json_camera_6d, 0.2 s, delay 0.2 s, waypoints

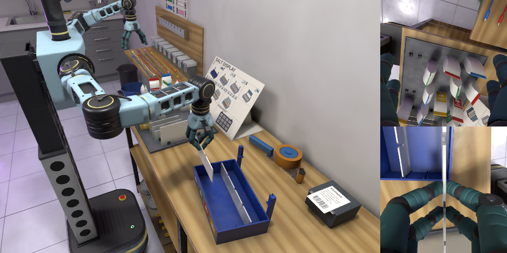R 34 61 915, 1 83 56, -96 15 -22, 0, tips 19 -5 130, 19 7 131, -19 7 130, -19 -5 130. L -321 -476 1480, 1 82 58, 76 -38 52, 112, tips 19 66 131, 19 -66 131, -19 -66 131, -19 66 131. Base. Camera 768, -1 -82 -57
{"right": {"position": [0.034, 0.061, 0.915], "rotation": [0.270, 0.535, -0.800, -0.963, 0.155, -0.222], "gripper": 0.000, "thumb": [0.019, -0.005, 0.130], "index": [0.019, 0.007, 0.131], "middle": [-0.019, 0.007, 0.130], "ring": [-0.019, -0.005, 0.130]}, "left": {"position": [-0.321, -0.476, 1.480], "rotation": [-0.645, -0.436, 0.628, 0.764, -0.376, 0.524], "gripper": 0.112, "thumb": [0.019, 0.066, 0.131], "index": [0.019, -0.066, 0.131], "middle": [-0.019, -0.066, 0.131], "ring": [-0.019, 0.066, 0.131]}, "base": [0.000, 0.000, 0.000]}

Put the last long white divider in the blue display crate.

{"right": {"position": [0.095, 0.140, 0.836], "rotation": [0.277, 0.524, -0.806, -0.961, 0.162, -0.224], "gripper": 0.000, "thumb": [0.019, 0.017, 0.116], "index": [0.019, -0.029, 0.104], "middle": [-0.019, -0.027, 0.104], "ring": [-0.019, 0.029, 0.105]}, "left": {"position": [-0.322, -0.476, 1.481], "rotation": [-0.636, -0.435, 0.638, 0.772, -0.370, 0.517], "gripper": 0.112, "thumb": [0.019, 0.066, 0.131], "index": [0.019, -0.066, 0.131], "middle": [-0.019, -0.066, 0.131], "ring": [-0.019, 0.066, 0.131]}, "base": [0.000, 0.000, 0.000]}
